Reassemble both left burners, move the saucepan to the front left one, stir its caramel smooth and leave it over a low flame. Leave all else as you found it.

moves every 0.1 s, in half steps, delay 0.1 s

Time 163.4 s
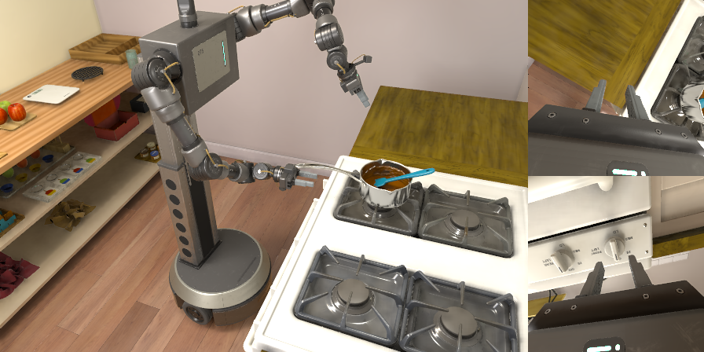C537 R541759582593500464536500593044e438728571 L591691611554584496494499400035e550608668

hold
hold
hold
hold
hold
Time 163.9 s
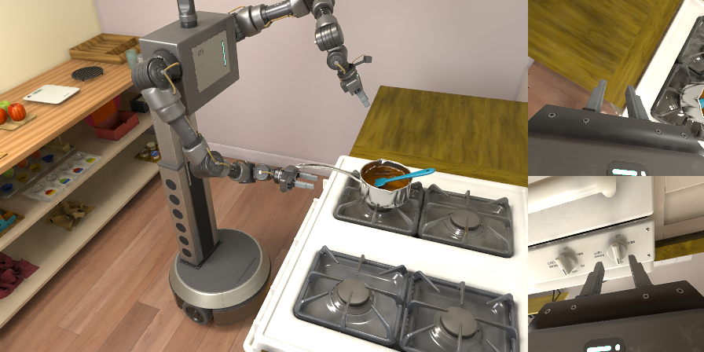C537 R541760582593500462538500593044e438728576 L591691611554584496494500400035e550608668

R513500495502500500486
R525500491
R536500487
R540502486
R538500487
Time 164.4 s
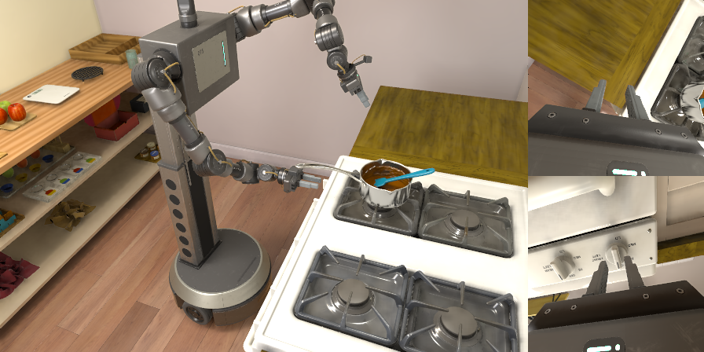C537 R546760580592500462538499592030e441727577 L591691611554584496494500400035e550608668

R532500488
R519502492
hold
R500500500
R498498500500500500470
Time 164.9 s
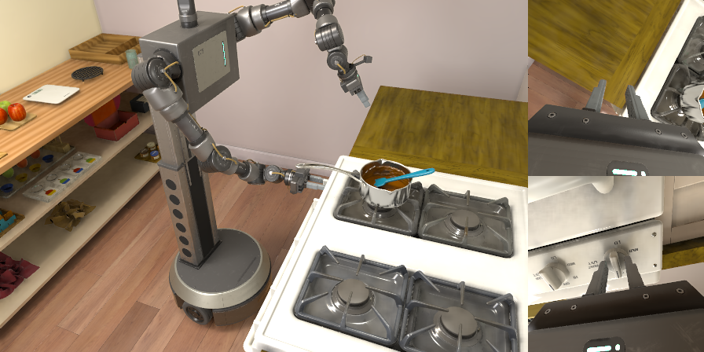C537 R552760578593500462538499593030e445725579 L591691611554584496494500400035e550608668

hold
hold
hold
hold
hold
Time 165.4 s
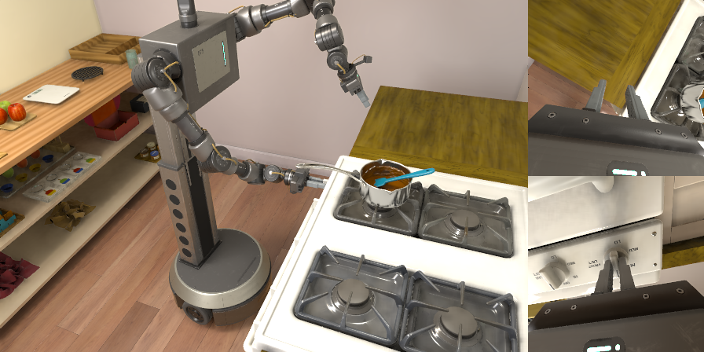C537 R551760578592500462538499592012e445725579 L591691611554584496494500400035e550608668

hold
hold
R500500500479500510500
R500500500459500518500
R500500500445500522500
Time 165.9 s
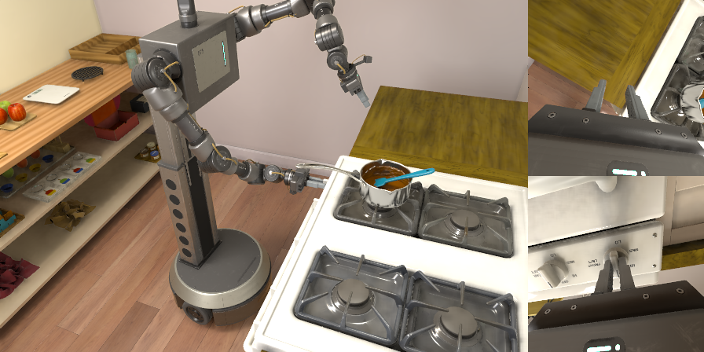C537 R551760578592500462538508592012e445725579 L591691611554584496494500400035e550608668

R500500500445500522500
R500500500443500523500e515492493
R500500500444500525500
R500500500443500523500
R500500502444500525500
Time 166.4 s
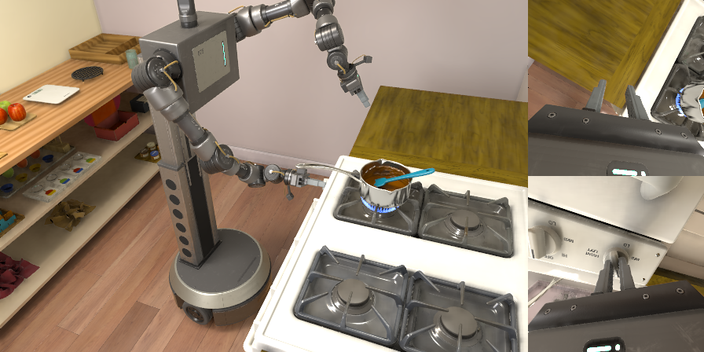C537 R551760578592500462532554578012e448724577 L591691611554584496494500400035e550608668

R500500502440500525500
R500500502432500529500
R500502502417500536500
R500502502406498540500
R500502502396498544500e521486490
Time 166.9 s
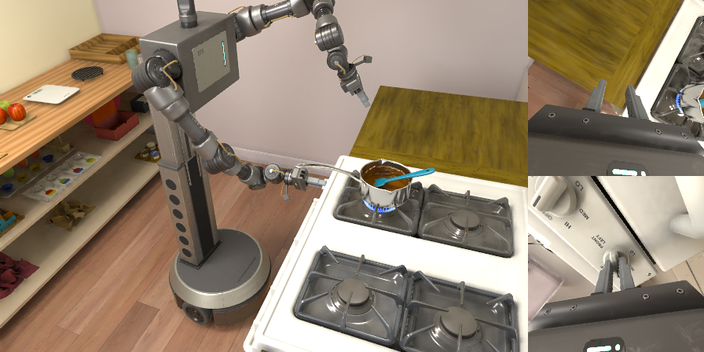C537 R551760578592500461514593534012e450723576 L591691611554584496494500400035e550608668

R500502502398498543500
R500502502410498539500
R500502502425498532500
R500502502436498528500
R500502502444498525500
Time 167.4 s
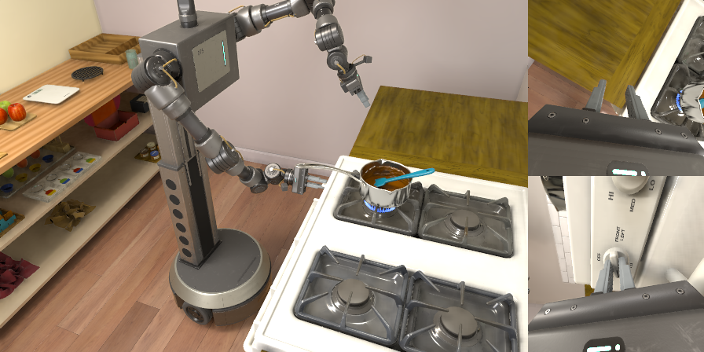C537 R551760578592500461486593466012e453720575 L591691611554584496494500400035e550608668

R500502502446500524500
R500504502448500524500
R500504502446500524500
R500504502448500524500
R500504502448500524500
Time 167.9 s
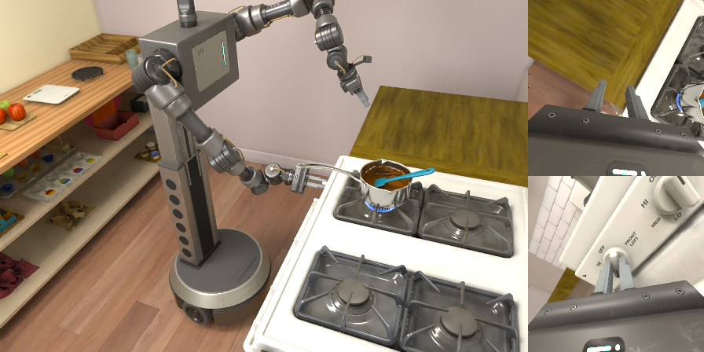C537 R551760578592499462470560426012e455719574 L591691611554584496494500400035e550608668

R500504502449500524500
R500504502466500516500
R500504502485500509500
hold
hold
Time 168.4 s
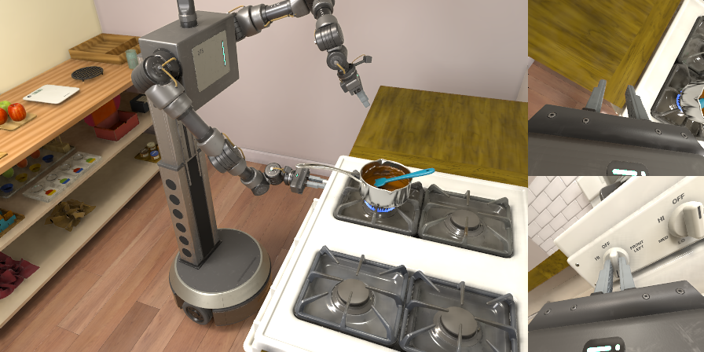C537 R551760578592499462464532413012e456718574 L591691611554584496494500400035e550608668

R500500500500500500500
hold
hold
hold
R500500500502500500518
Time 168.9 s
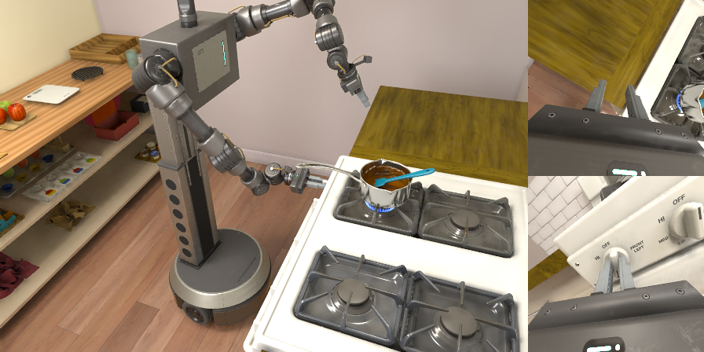C537 R551760578592499462464532412012e456718573 L591691611554584496494500400035e550608668

hold
hold
hold
hold
R487502506502500502500
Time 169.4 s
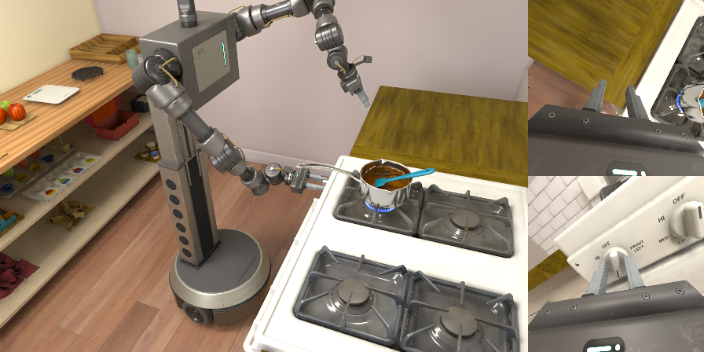C537 R551760578592499462464532413030e456718573 L591691611554584496494500400035e550608668

R470504514e480512493
R446504524e464522494
R428502530e443534498
R428500528e435536502
R443498521e438532505
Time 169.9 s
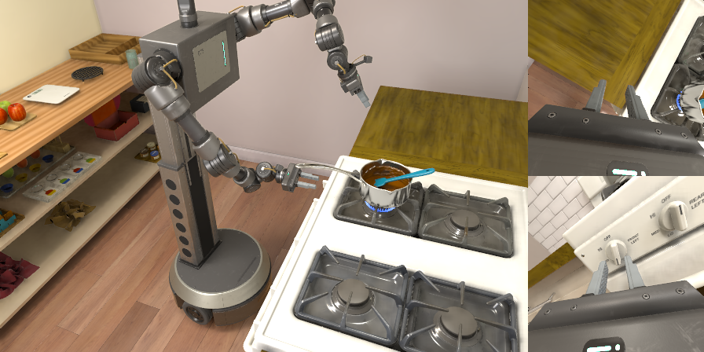C537 R541761583592501462464533413030e451722572 L591691611554584496494500400035e550608668

R469496510e460518505
R489500504
hold
R500502502
hold
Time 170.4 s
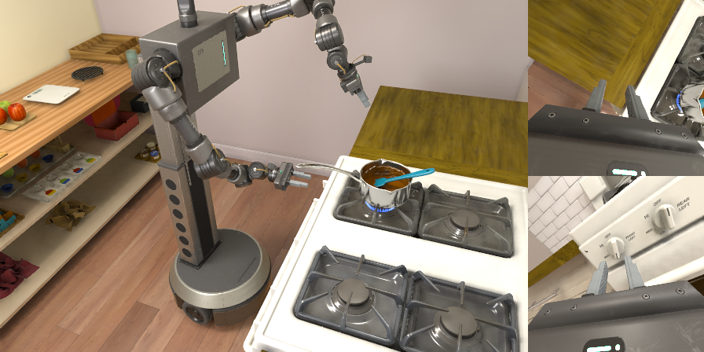C537 R535760585592500462464533413030e442726573 L591691611554584496494500400035e550608668

hold
hold
hold
hold
hold
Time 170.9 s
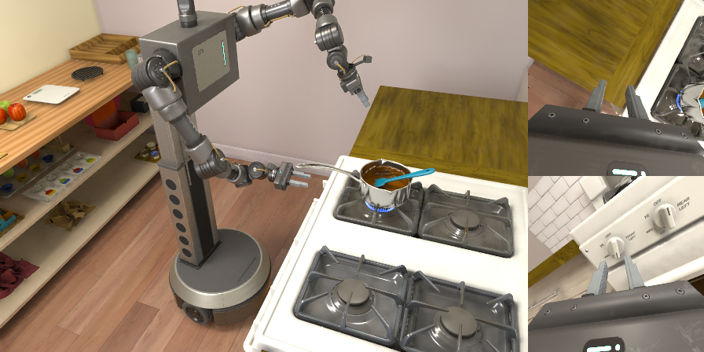C537 R535760585592500462464533413030e442726573 L591691611554584496494500400035e550608668

hold
hold
hold
hold
hold
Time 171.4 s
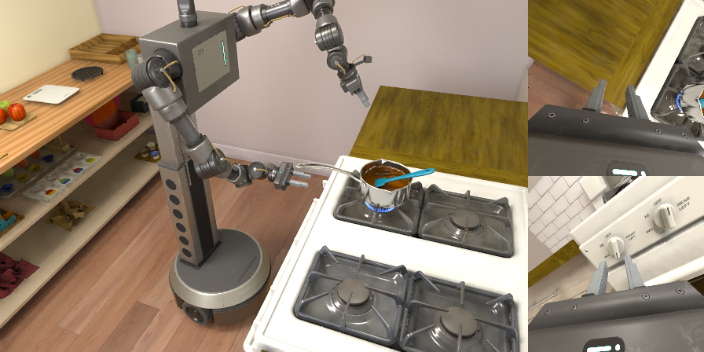C537 R535760585592500462464533413030e442726573 L591691611554584496494500400035e550608668

hold
hold
hold
hold
hold
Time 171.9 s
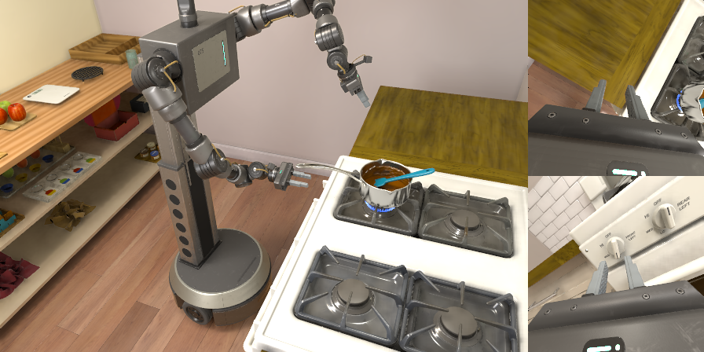C537 R535760585592500462464533413030e442726573 L591691611554584496494500400035e550608668

done
